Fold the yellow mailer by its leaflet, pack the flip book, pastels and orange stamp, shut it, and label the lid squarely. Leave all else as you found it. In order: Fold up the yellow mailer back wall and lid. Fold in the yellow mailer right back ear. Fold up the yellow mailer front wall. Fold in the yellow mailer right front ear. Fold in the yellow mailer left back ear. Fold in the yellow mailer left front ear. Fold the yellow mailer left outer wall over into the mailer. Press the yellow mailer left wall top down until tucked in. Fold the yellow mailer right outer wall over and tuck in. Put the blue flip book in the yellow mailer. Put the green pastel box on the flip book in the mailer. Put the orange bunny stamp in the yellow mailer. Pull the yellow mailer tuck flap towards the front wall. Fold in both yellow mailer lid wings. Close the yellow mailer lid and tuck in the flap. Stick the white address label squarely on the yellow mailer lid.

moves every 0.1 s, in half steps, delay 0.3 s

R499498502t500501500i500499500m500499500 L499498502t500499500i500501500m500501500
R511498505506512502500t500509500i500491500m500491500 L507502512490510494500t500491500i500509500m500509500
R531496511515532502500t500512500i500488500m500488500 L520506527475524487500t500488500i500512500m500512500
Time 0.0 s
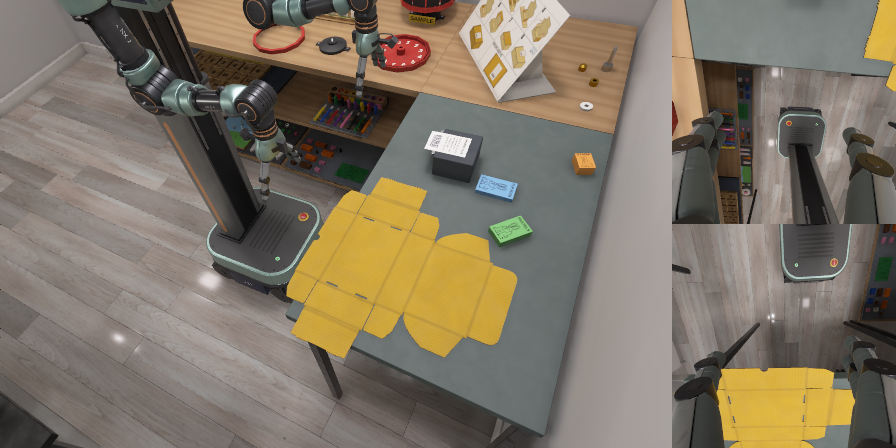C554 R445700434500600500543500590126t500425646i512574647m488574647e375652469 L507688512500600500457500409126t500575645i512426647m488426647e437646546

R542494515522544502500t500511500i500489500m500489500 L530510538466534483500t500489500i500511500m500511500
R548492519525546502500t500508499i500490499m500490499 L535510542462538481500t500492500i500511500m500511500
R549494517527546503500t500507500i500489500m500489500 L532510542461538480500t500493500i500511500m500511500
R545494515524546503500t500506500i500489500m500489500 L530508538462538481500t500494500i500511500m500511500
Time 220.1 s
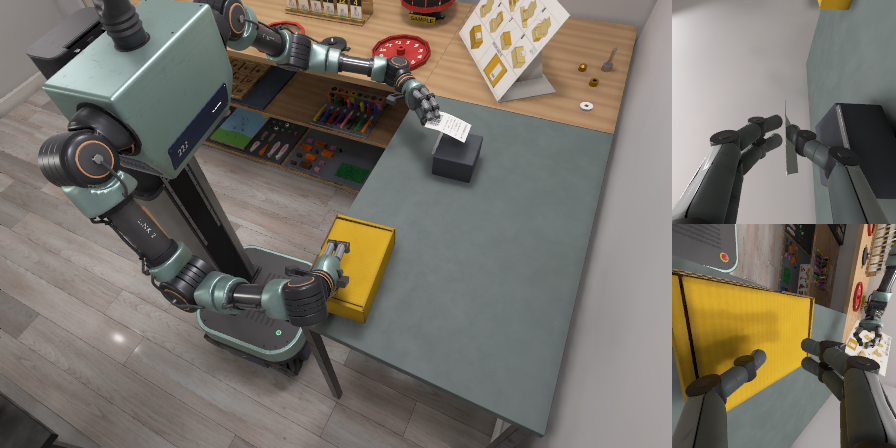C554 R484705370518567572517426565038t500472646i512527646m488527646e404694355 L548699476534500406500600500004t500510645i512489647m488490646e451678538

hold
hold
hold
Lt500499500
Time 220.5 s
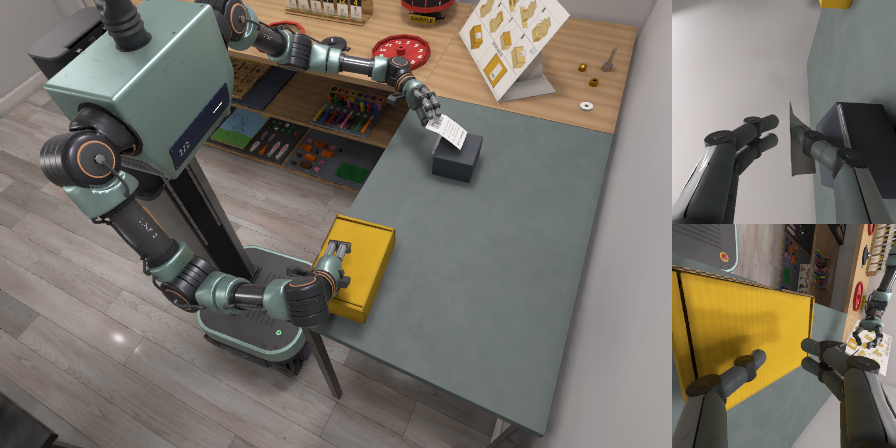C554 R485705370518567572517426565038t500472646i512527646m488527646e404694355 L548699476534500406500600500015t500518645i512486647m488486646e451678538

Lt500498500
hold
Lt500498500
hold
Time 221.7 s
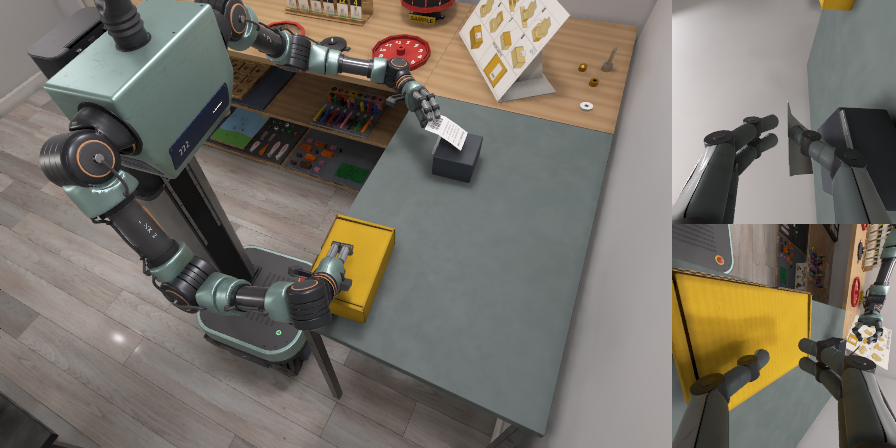C554 R487705369519565574525424560027t500478646i512522647m488522647e405693353 L547698471533500406500600500012t500515645i512486646m488486646e450680537

R532498476522534533500t500512496i500491497m500491497 L471480415501506498500t500501500
R532498476522534533500t500501501i500499501m500499501 L470480414501506498500
R531500477522534533500t500501500i500499500m500499500 L471480415501506498500
R531500477522534533500t500494503i500503502m500503502 L472480413501506498500
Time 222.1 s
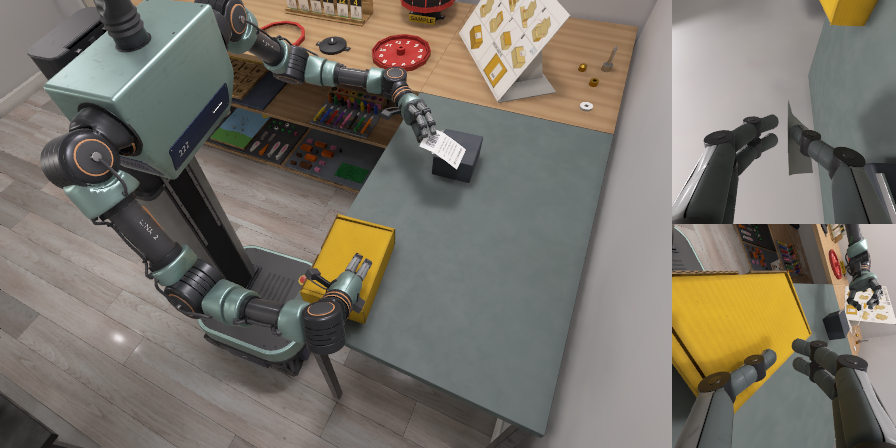C554 R494705364522557579557427537016t500484645i512516646m488516646e410689349 L541694452529501404502600502012t500515646i512486646m488486646e448685531

R532500476522534533500 L476482430501506498500
R530500476523532531500 L487490468
R530498479524534532500 L494496494t500500499
R532496480522534533500
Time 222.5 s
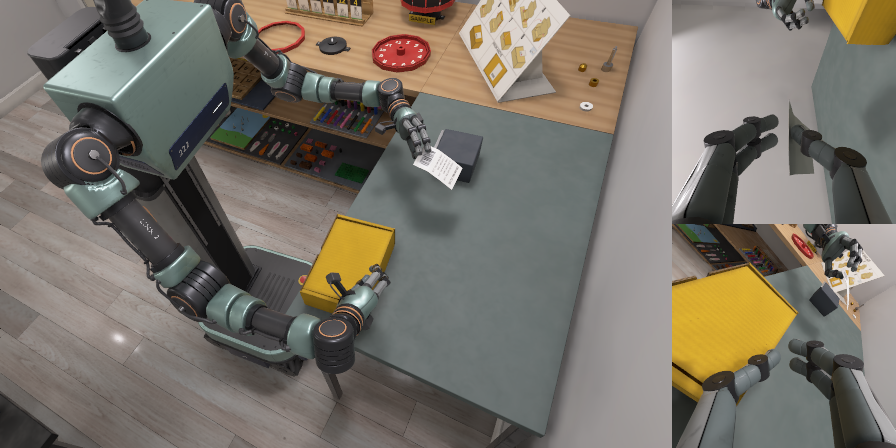C554 R502705359528550582580441508009t500487644i512513646m488513646e414686346 L536690433525501403503600502013t500516646i512486646m488486646e446692518

R530498479522532533500
R530500479522532533500
R531500477522534533500
R531498477522534533500
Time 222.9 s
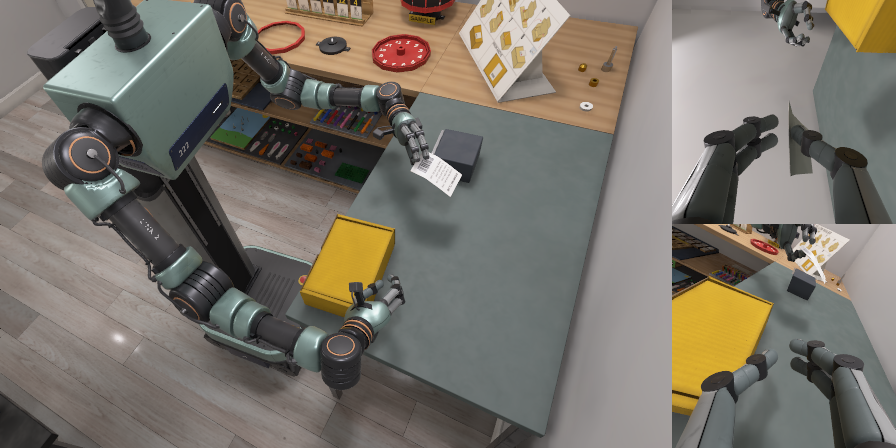C554 R509705354537544582591464478013t500485646i512514647m488515647e417683343 L534689429524502403503600503013t500516645i512486646m488486646e446694515

R526496481519528526500
R511498490509514513500 Lt500499500
R501498498502504504500
hold
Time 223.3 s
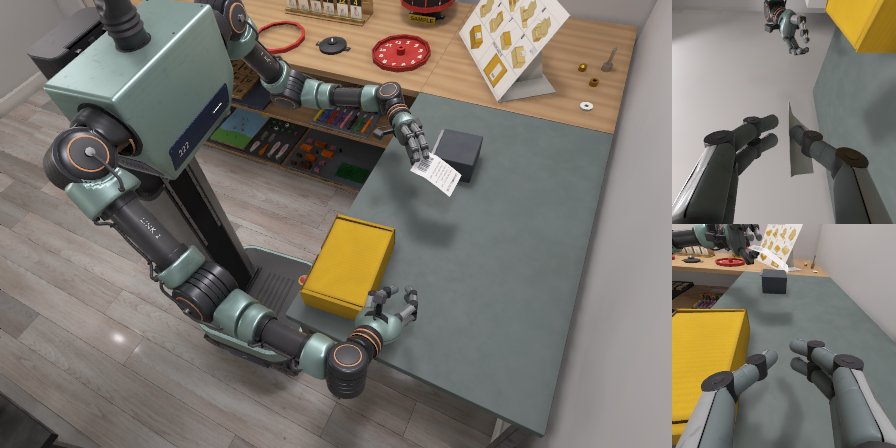C554 R517705349546541579588493452013t500484646i512514647m488515647e421680342 L534689429524502403503600503013t500516645i512486646m488486646e446694515

hold
Lt500500501
hold
R496496502 L499500502
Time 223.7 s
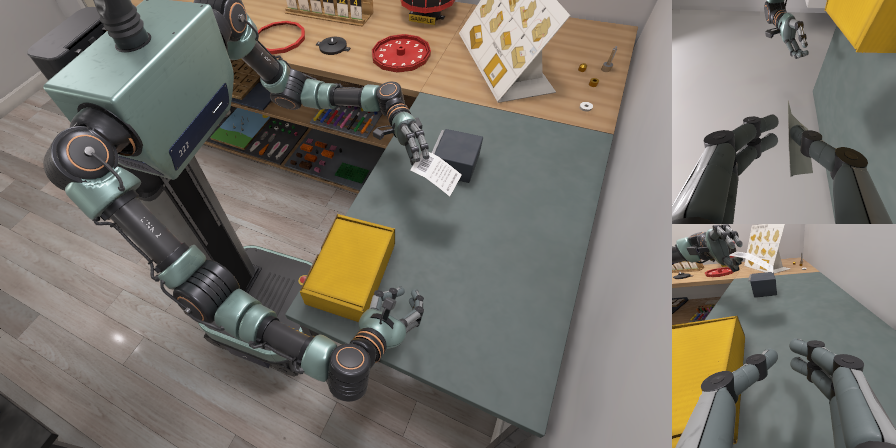C554 R519705347548541577585500447013t500484646i512514647m488515647e421679342 L534689429524502403503600503012t500515645i512486646m488486646e446694515

hold
R496498502
Lt500501500
R499498502
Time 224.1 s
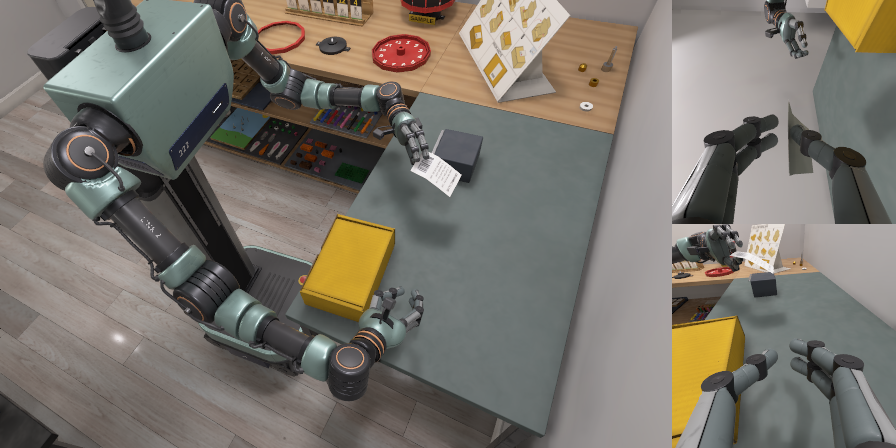C554 R519705347548541577585500447013t500484646i512514647m488515647e421679342 L534690429524502403503600503012t500515646i512486646m488486646e446694515

hold
B496496503
Lt500500499 B490487510
B482477518
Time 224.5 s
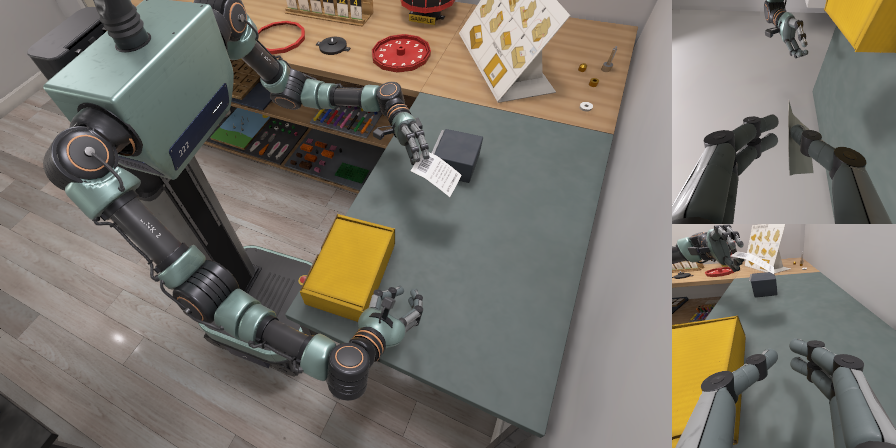C554 R519705348548541577585500447013t500484646i512514647m488515647e421679342 L534690429524502403503600503013t500516646i512486646m488486646e446694515

B474467524
B468460529
B464454534
B462451537
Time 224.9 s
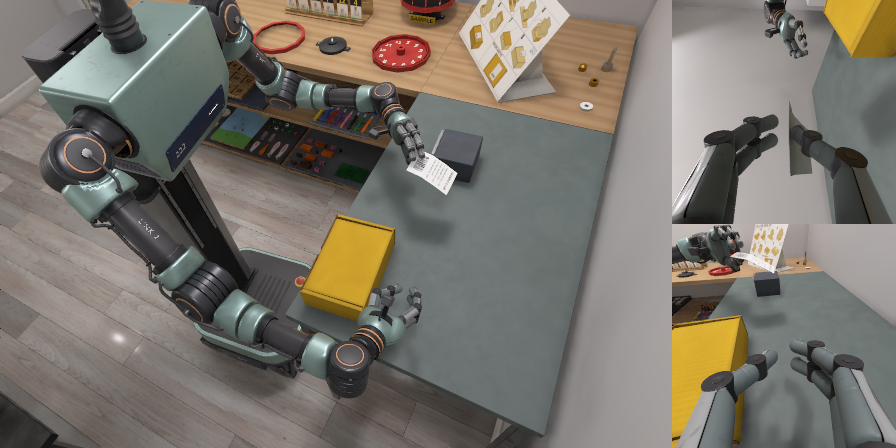C554 R517706349546541579586500450013t500484646i512514647m488515647e418679340 L530690431526502404503600502013t500516645i512486646m488486646e439694514

Lt500499500 B461449538
B462450538
B464453536
B467457532
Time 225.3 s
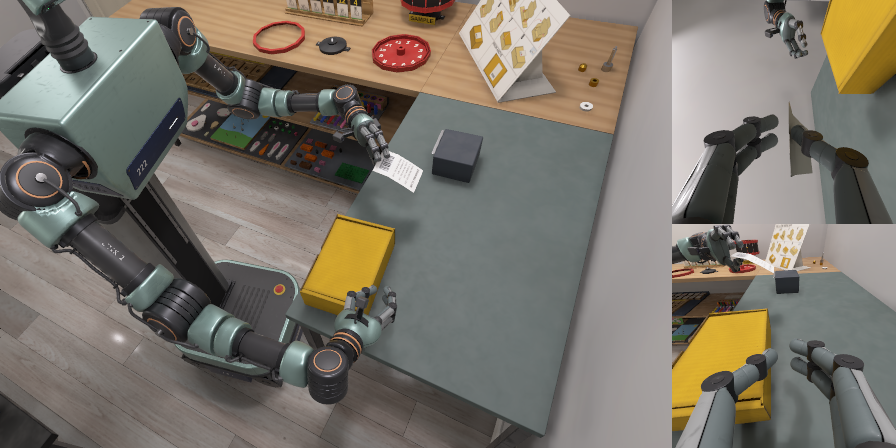C554 R503705349538541583591500458013t500484646i512514647m488515647e407679331 L508689432536502407503600503013t500516645i512486646m488486646e410694506

B472464527
Lt500500501 B478472521
B486482514
L504502505500500500500 B494492506
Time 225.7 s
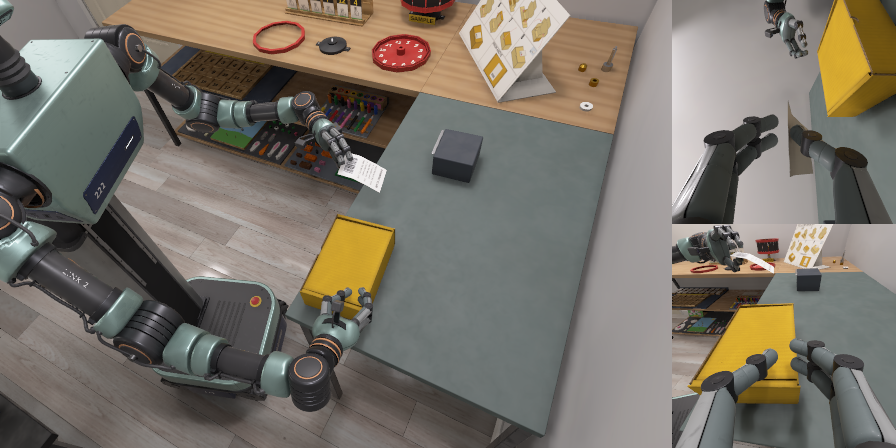C554 R490705348529541587595500468013t500484646i512514647m488515647e397679321 L487689431545502411503600503012t500515645i512486646m488486646e382694495

hold
Lt500501500
hold
hold
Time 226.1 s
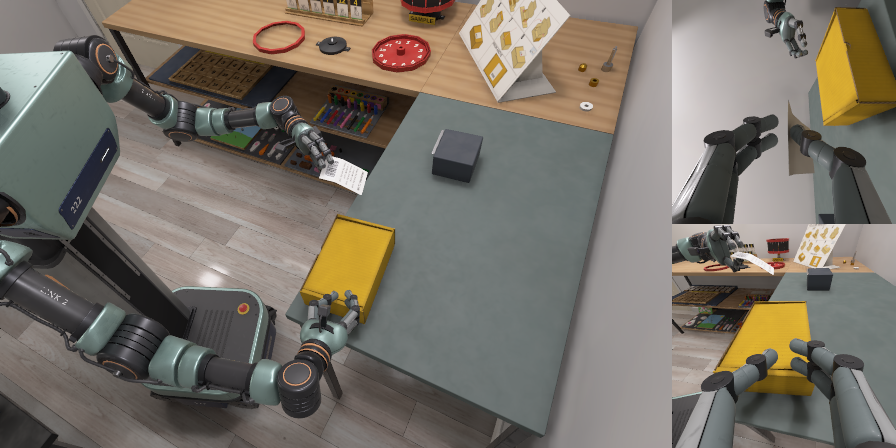C554 R484705347525540588596500473013t500484646i512514647m488515647e393679315 L477689430550502413503600504012t500515646i512486646m488486646e370694489

L492494497
hold
Lt500500499
hold
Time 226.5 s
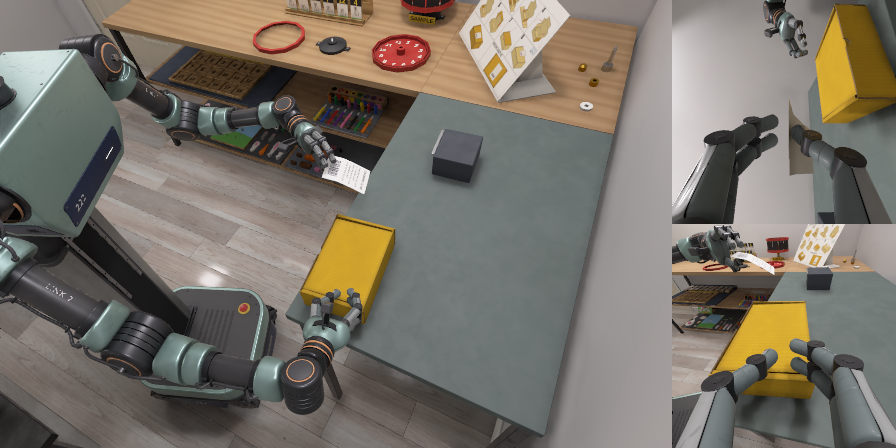C554 R485705348525541588596500472013t500484646i512514647m488515647e393679316 L478690431550502413503600504013t500516646i512486646m488486646e370694489

Lt500499499
hold
L497496498
R494498494 L496488469501502503500
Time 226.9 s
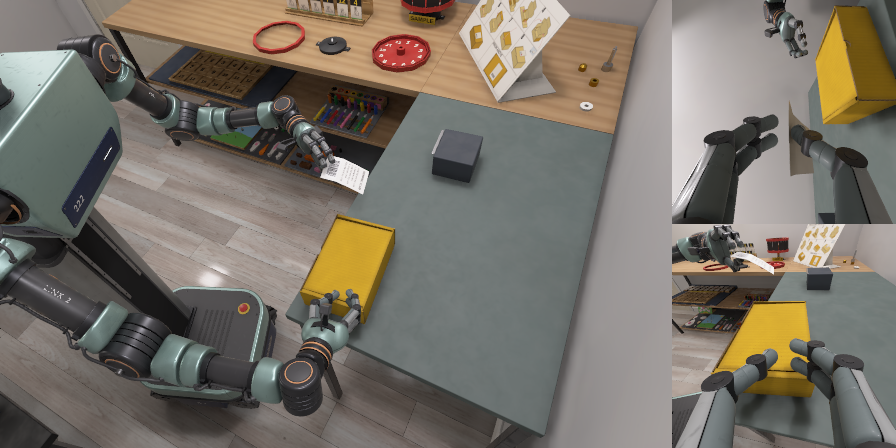C554 R485705348525541588596500472013t500484646i512514647m488515647e393679316 L478690431550502413503600504013t500516645i512486646m488486646e370694489

R490498489500502500500 L495478430502504508500
R491500487 L495472407502504511500
L494470401502504511500t500500501
L493470403502506511500
